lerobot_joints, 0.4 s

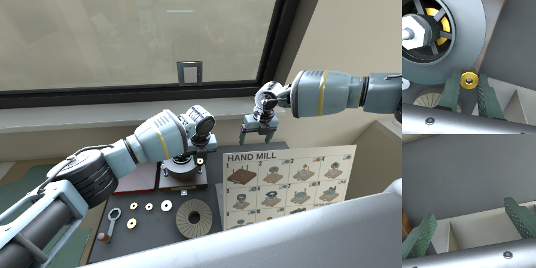R joints 112 48 -121 93 -82 68 -132, 485 -320 962, -2 -1 -100, -12 -99 1, 97. L joints 79 -7 -80 62 66 -91 64, 464 -89 920, 0 0 -100, -5 -100 0, 23. Torso joints 506. Base. Head -12 45. Camera 107 -17 1434, 69 -15 -71, -21 -98 0
{"right_j1.pos": 112.4, "right_j2.pos": 48.0, "right_j3.pos": -121.5, "right_j4.pos": 92.7, "right_j5.pos": -82.3, "right_j6.pos": 68.4, "right_j7.pos": -132.3, "right_grip.pos": 88, "left_j1.pos": 79.1, "left_j2.pos": -6.9, "left_j3.pos": -79.9, "left_j4.pos": 62.4, "left_j5.pos": 65.6, "left_j6.pos": -91.2, "left_j7.pos": 64.4, "left_grip.pos": 21, "t1.pos": 506.4, "forward.pos": 0.0, "left.pos": 0.0, "turn_left.pos": 0.0, "pan.pos": -12.0, "tilt.pos": 45.0}

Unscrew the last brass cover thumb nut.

{"right_j1.pos": 112.4, "right_j2.pos": 48.0, "right_j3.pos": -121.5, "right_j4.pos": 92.7, "right_j5.pos": -82.3, "right_j6.pos": 68.4, "right_j7.pos": -132.3, "right_grip.pos": 88, "left_j1.pos": 79.1, "left_j2.pos": -6.8, "left_j3.pos": -79.9, "left_j4.pos": 62.5, "left_j5.pos": 65.6, "left_j6.pos": -91.2, "left_j7.pos": 64.2, "left_grip.pos": 31, "t1.pos": 506.4, "forward.pos": -0.1, "left.pos": 0.0, "turn_left.pos": 0.0, "pan.pos": -11.9, "tilt.pos": 45.0}
